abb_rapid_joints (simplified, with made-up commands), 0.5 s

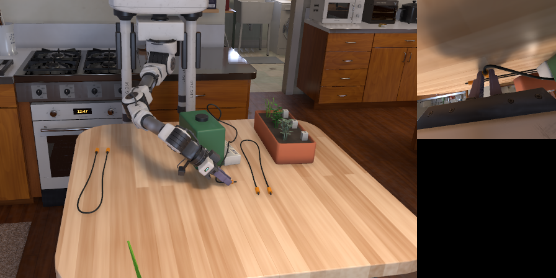R joints 27 75 -76 54 -66 71 -69, 918 157 15, 4 74 -67, -100 6 0, 13. Torso joints 678. Base. Camera 2189 -178 737, -90 19 -40, 19 98 4
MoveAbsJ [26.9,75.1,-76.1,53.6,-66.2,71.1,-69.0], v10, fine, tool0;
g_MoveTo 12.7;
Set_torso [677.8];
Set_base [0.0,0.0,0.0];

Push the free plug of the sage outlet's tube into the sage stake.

MoveAbsJ [25.9,79.7,-76.2,54.6,-65.9,74.4,-65.0], v40, fine, tool0;
g_MoveTo 0.4;
Set_base [-0.1,0.0,0.0];
